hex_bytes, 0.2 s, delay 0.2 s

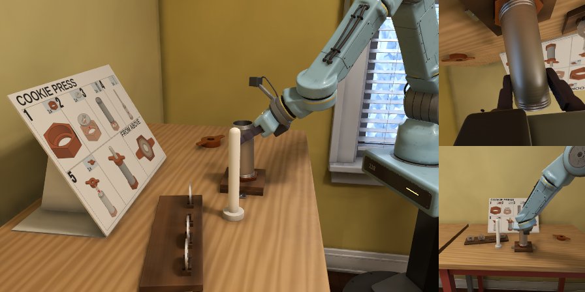R 66 271 877, -75 61 25, -31 1 -95, 49. Base. Camera 1256, 0 33 95, 100 0 0

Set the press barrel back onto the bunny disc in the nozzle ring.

80180180080E7ED7F0720800800800
